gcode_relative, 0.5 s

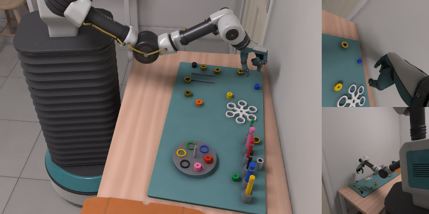R 696 -291 135, 15 -29 -94, 89 46 0, 24, tips 15 20 124, 15 74 125, 6 43 74, -10 40 66, -21 40 59. Base. Camera 257 -1328 970, 6 72 -69, 100 -8 0

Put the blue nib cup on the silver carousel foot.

G91 G1 X31.8 Y40.2 Z-64.9 A-3.2 B-1.8 C2.0 S24.2
